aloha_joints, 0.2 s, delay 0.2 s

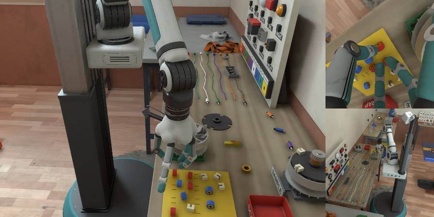R joints 67 41 98 0 42 -66, 275 -514 58, 0 0 -100, 100 -3 0, 21, tips 0 -18 146, 108 -35 133, 11 15 147, -11 15 147, -113 -37 129. Torso joints 729. Base. Camera 235 -1089 565, 1 86 -51, 100 -1 0
[1.174, 0.710, 1.709, -0.001, 0.724, -1.145, 0.13, 0.000, -0.018, 0.146, 0.108, -0.035, 0.133, 0.011, 0.015, 0.147, -0.011, 0.015, 0.147, -0.113, -0.037, 0.129, 0.729, 0.000, 0.000, 0.000]

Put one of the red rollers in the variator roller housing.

[1.173, 0.769, 1.699, -0.001, 0.678, -1.135, 0.10, 0.000, -0.015, 0.146, 0.113, -0.036, 0.129, 0.009, 0.012, 0.147, -0.009, 0.013, 0.147, -0.113, -0.037, 0.129, 0.729, 0.000, 0.000, 0.000]
